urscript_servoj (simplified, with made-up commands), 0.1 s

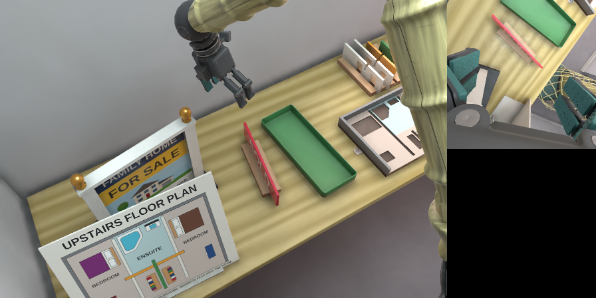R joints 149 17 -13 96 -19 -63 98, 678 -497 354, -26 -10 -96, -93 29 22, 112. Torso joints 688. Base. Camera 310 143 1144, 31 -49 -81, -89 -46 -6
servoj([2.5923, 0.2882, -0.2208, 1.6796, -0.3386, -1.1024, 1.7134])
rq_move(0)
set_torso([0.688])
set_base([0.000, 0.000, 0.0000])

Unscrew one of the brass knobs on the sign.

servoj([2.5913, 0.3230, -0.1594, 1.6610, -0.3824, -1.0943, 1.9085])
set_base([0.000, 0.000, -0.0001])
